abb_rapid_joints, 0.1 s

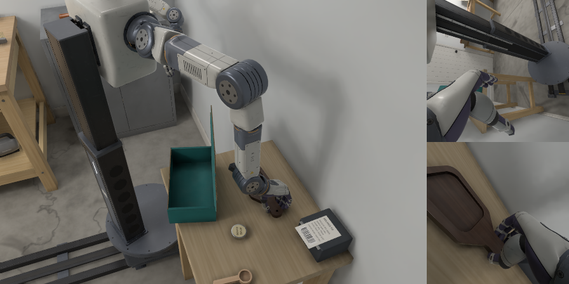R joints -29 98 -60 93 111 39 -15, 209 -644 16, 3 -23 -97, 100 -8 5, 34, tips 14 15 124, 21 66 125, 4 64 125, -12 61 122, -28 62 109. L joints 76 51 -106 113 -62 59 50, 347 109 140, 14 -45 -88, 97 25 3, 96, tips 15 12 123, 21 -106 124, 4 -106 125, -13 -107 122, -28 -104 102. Torso joints 859. Base. Camera -386 -1039 989, 45 55 -70, 77 -64 0
T_ROB_R: MoveAbsJ [-28.9,98.1,-60.3,93.1,110.8,39.4,-14.9], vmax, fine, tool0;
T_ROB_R: g_MoveTo 34.3;
T_ROB_R: Set_thumb [13.6,15.5,124.4];
T_ROB_R: Set_index [20.8,65.5,125.0];
T_ROB_R: Set_middle [4.1,64.0,125.2];
T_ROB_R: Set_ring [-12.5,61.0,121.6];
T_ROB_R: Set_little [-27.8,62.2,109.0];
T_ROB_L: MoveAbsJ [76.4,50.6,-106.1,113.2,-62.1,58.7,50.1], vmax, fine, tool0;
T_ROB_L: g_MoveTo 96.0;
T_ROB_L: Set_thumb [15.1,12.0,123.1];
T_ROB_L: Set_index [21.1,-105.7,124.2];
T_ROB_L: Set_middle [4.0,-106.2,125.3];
T_ROB_L: Set_ring [-12.5,-106.9,121.5];
T_ROB_L: Set_little [-28.1,-104.4,102.2];
Set_torso [859.3];
Set_base [0.0,0.0,0.0];

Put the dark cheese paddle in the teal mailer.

T_ROB_R: MoveAbsJ [-28.8,97.6,-60.2,92.6,110.3,39.6,-14.6], vmax, fine, tool0;
T_ROB_R: g_MoveTo 17.3;
T_ROB_R: Set_thumb [19.1,59.5,108.9];
T_ROB_R: Set_index [20.0,44.9,117.0];
T_ROB_R: Set_middle [4.2,52.1,120.4];
T_ROB_R: Set_ring [-12.0,57.6,120.6];
T_ROB_R: Set_little [-27.7,62.7,109.0];
T_ROB_L: MoveAbsJ [76.4,50.5,-106.1,113.1,-62.0,58.7,50.2], vmax, fine, tool0;
Set_base [-0.1,0.1,0.0];
